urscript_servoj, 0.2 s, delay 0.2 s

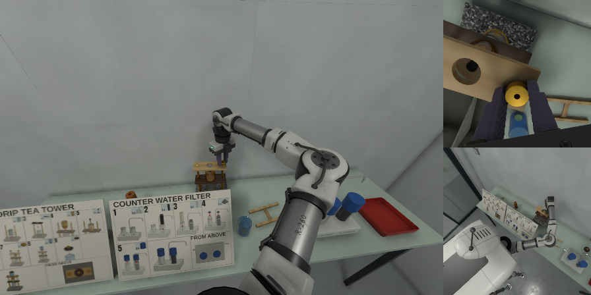R joints 44 104 -89 89 -76 91 6, 793 11 250, 0 0 -100, 63 -78 0, 25. Torso joints 672. Base. Camera 258 2 702, 82 2 -57, 2 -100 0
servoj([0.7715, 1.8146, -1.5616, 1.5523, -1.3252, 1.5878, 0.1084])
rq_move(198)
set_torso([0.672])
set_base([0.000, 0.000, 0.0000])

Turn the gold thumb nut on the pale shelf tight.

servoj([0.7707, 1.8127, -1.5605, 1.5496, -1.3286, 1.5936, 0.0631])
rq_move(175)
